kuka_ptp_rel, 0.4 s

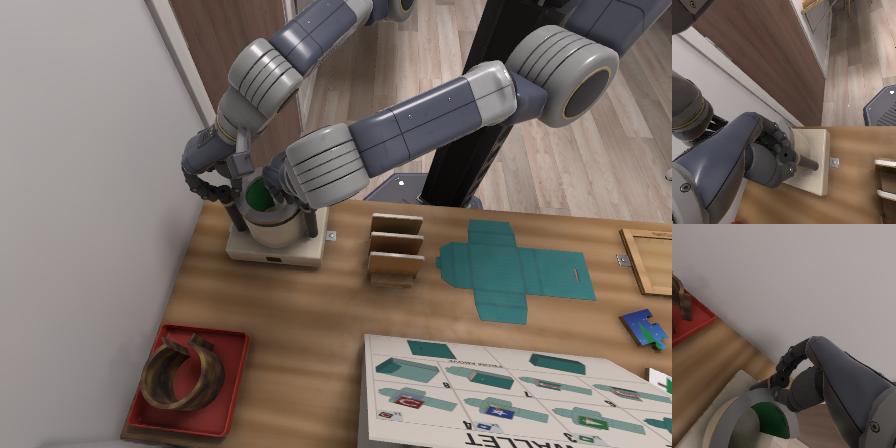R joints -28 38 17 53 -43 -71 63, 616 -124 170, 0 0 -100, 72 -69 0, 21, tips 15 28 124, 23 64 125, 7 65 125, -10 43 56, -22 42 51. L joints -9 44 -12 44 45 -86 -89, 522 -12 172, 0 0 -100, 24 97 0, 20, tips 15 -29 124, 21 -65 125, 4 -63 126, -12 -57 122, -28 -59 109. Torso joints 743. Base. Camera 706 260 640, -34 -37 -86, -72 70 -2

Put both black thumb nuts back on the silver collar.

R: PTP_REL {A1 3.22, A2 -5.83, A3 -0.81, A4 9.19, A5 13.63, A6 7.96, A7 -26.28}
R: GRIP(29.1)
R: SET_thumb({thumb_x -1.2, thumb_y -8.0, thumb_z 1.1})
R: SET_index({index_x 0.1, index_y 4.9, index_z 0.8})
R: SET_middle({middle_x 0.0, middle_y 6.1, middle_z 1.2})
L: PTP_REL {A1 0.03, A2 -9.41, A3 2.17, A4 14.81, A5 -5.99, A6 7.94, A7 20.98}
L: GRIP(30.1)
L: SET_thumb({thumb_x -0.4, thumb_y 9.7, thumb_z 1.1})
L: SET_index({index_x 0.4, index_y -9.0, index_z 1.2})
L: SET_middle({middle_x -0.3, middle_y -7.6, middle_z 1.1})
L: SET_ring({ring_x 0.0, ring_y -6.0, ring_z 0.0})
L: SET_little({little_x -0.1, little_y -4.2, little_z 0.0})
